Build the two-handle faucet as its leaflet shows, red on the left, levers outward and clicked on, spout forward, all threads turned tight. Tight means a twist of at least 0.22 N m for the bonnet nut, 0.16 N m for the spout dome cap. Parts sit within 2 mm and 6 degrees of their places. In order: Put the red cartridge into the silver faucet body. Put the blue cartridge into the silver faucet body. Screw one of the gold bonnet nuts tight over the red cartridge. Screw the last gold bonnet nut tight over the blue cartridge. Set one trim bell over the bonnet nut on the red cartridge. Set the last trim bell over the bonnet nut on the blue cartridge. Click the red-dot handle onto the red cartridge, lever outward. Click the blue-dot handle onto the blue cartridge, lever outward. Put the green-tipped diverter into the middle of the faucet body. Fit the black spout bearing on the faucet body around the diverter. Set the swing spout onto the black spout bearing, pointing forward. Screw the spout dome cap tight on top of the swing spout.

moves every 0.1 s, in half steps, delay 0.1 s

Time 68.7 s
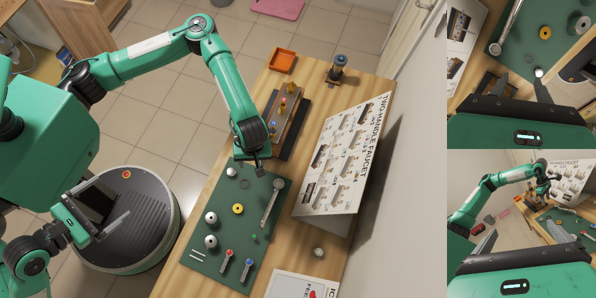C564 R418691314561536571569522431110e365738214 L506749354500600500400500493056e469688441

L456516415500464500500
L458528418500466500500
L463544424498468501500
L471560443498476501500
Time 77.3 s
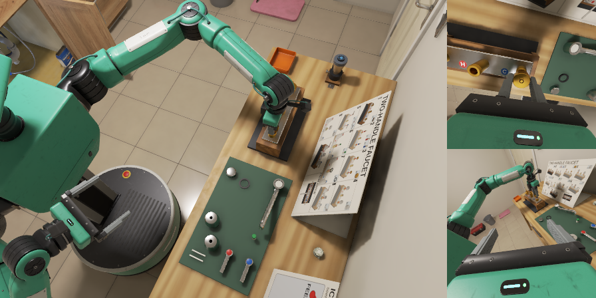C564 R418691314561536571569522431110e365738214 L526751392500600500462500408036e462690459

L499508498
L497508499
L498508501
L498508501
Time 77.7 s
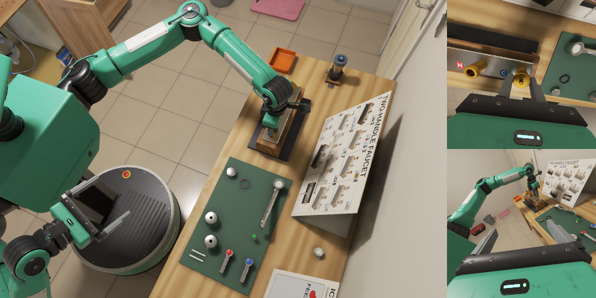C564 R418691314561536571569522431110e365738214 L526754392500600500462500408036e462691459

L497508499
L497508499
L497506499
L497504499
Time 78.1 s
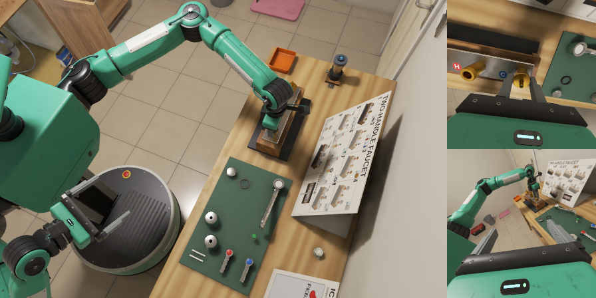C564 R418691314561536571569522431110e365738214 L526756392500600500462500408036e463692459

hold
hold
L497500499499542498500e503500496
L497500499499584498500
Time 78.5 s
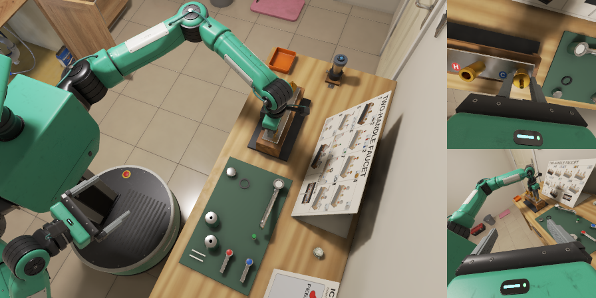C564 R418691314561536571569522431110e365738214 L526757392500600500462500408036e463692459

L497500499499598498500
L498500501500598500500
L498500501500598500500e503498494
L498500501501598497500
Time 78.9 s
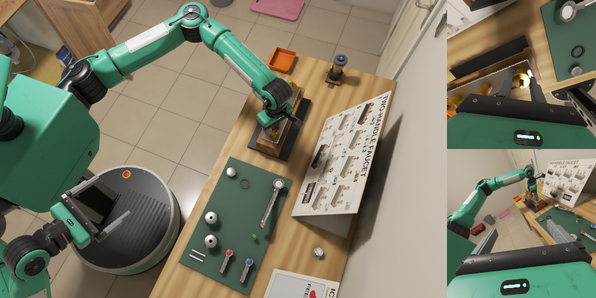C564 R418691314561536571569522431110e365738214 L526757392500600500412500453036e463693460

L500500500501600497500
L500500500499598498500
L500500500499596498500
L500500500499596498500
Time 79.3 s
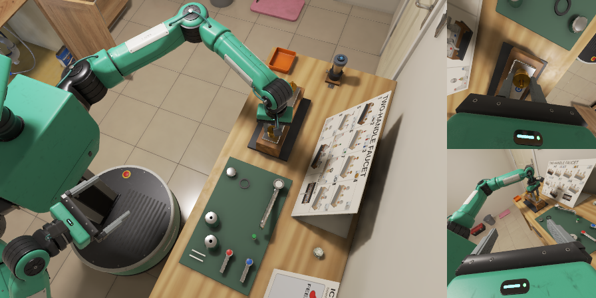C564 R418691314561536571569522431110e365738214 L526757392500600500403500526036e463693460

L500500500499598498500e503504496
L500500500499598498500
L500500500499600498500
L500500500499598498500
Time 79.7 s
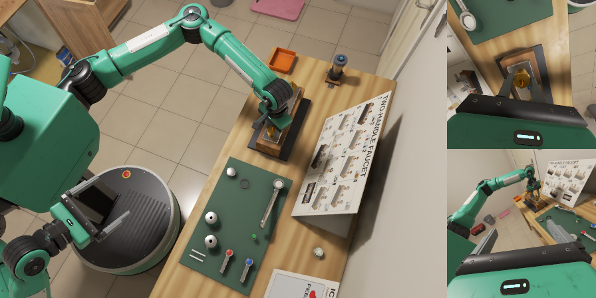C564 R418691314561536571569522431110e365738214 L526757392499600500446500584036e463694460

L500500500499598498500e501498497
L500500500499598498500
L500500500499598498500
L500500500499590498500
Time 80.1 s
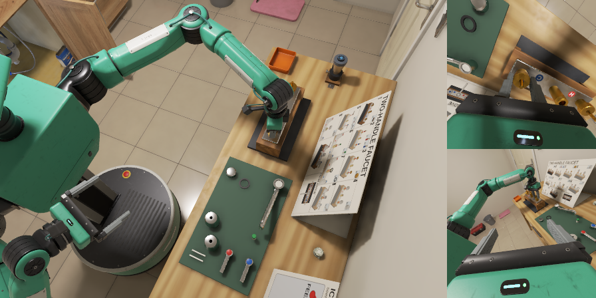C564 R418691314561536571569522431110e365738214 L526757392499600500519500598036e463694459

L500500500497556499500
L500500500497520499500
hold
hold
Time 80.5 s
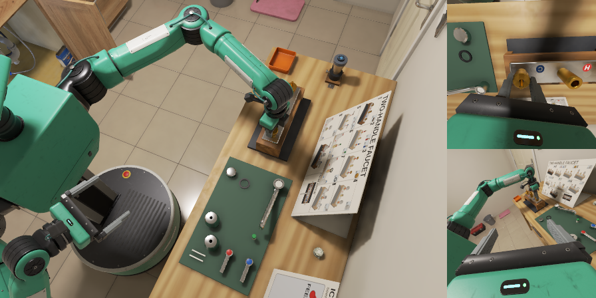C564 R418691314561536571569522431110e365738214 L526757392500600500559500581036e463695460

L498498501500500500500
hold
hold
hold
L498498501500500500500
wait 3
L497498499500500500511
hold
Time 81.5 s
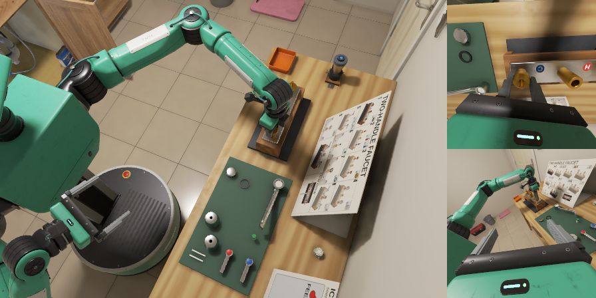C564 R418691314561536571569522431110e365738214 L526757392500600500559500581036e463695460

hold
hold
L497496499500488500500
L498498501500448500500
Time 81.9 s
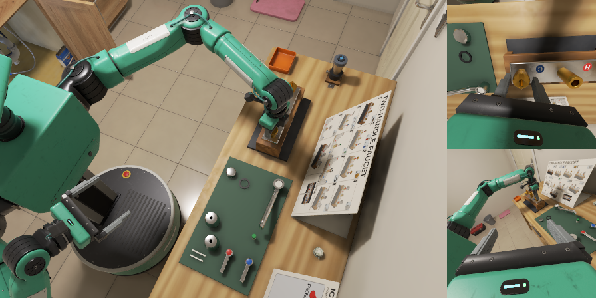C564 R418691314561536571569522431110e365738214 L526757392500600500559500581047e463695460

L500498500500412500500
L499498498500396500500
L497498499500394500500e503494494
L497498499500394500500
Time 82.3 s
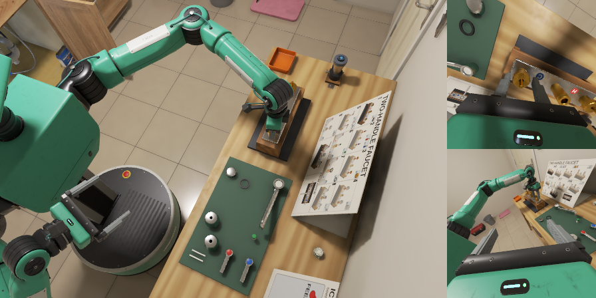C564 R418691314561536571569522431110e365738214 L526757392500600500506500600047e463696460

L497496499499394498500
L497498499499394498500
L498498501498394501500e501498497
L498498501498394501500
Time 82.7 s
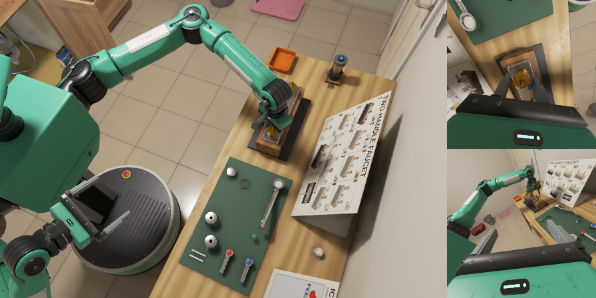C564 R418691314561536571569522431110e365738214 L526757392500600500432500573047e463695460

L497496499500392500500
L497498499500392500500e502490495
L497498499500394500500
L497496499500394500500
